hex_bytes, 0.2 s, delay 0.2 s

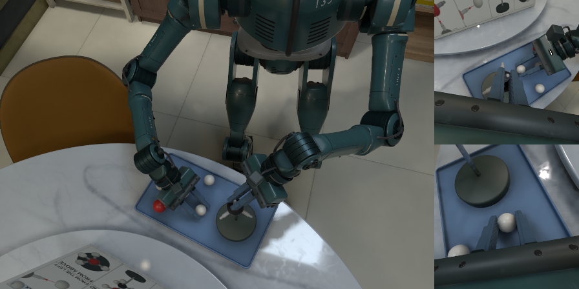R -103 947 285, 56 71 -43, -61 1 -79, 30. L -7 792 255, -66 70 -27, -37 1 93, 9. Base. Camera 967, -5 89 46, 100 6 0

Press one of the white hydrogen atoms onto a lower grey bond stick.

86278F79278C834721FFF800800800800800800FFF800800800
